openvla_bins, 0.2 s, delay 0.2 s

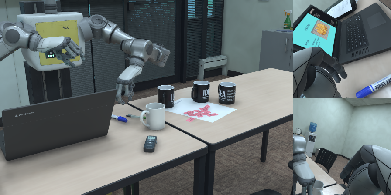R -262 -138 1236, 58 66 48, 81 -39 -44, 21, tips 14 25 134, 17 77 136, 7 47 81, -11 44 71. L -90 8 1398, 2 95 32, 59 -27 76, 40, tips 14 -23 134, 26 -78 135, 7 -79 135, -11 -43 71. Camera 551, -2 -95 -32

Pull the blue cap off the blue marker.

128 128 128 128 128 128 53 128 128 128 128 128 128 128 128 128 128 128 128 128 128 128 128 128 128 97 128 128 128 128 128 128 128 128 128 128 128 128
